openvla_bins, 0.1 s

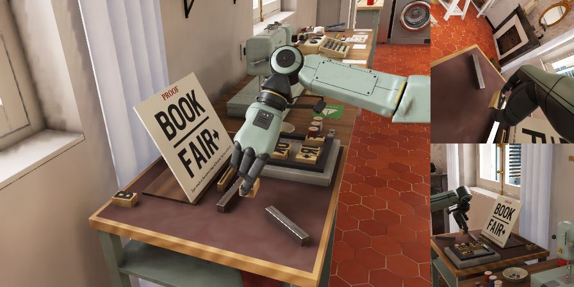R 75 82 771, -22 84 50, -37 40 -84, 28, tips 19 23 148, 20 87 150, 8 55 75, -13 52 68. Base. Camera 484, -6 -90 -44

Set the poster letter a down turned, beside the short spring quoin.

133 128 132 129 121 126 28 128 128 128 128 128 128 128 128 128 128 128 128 128 128 128
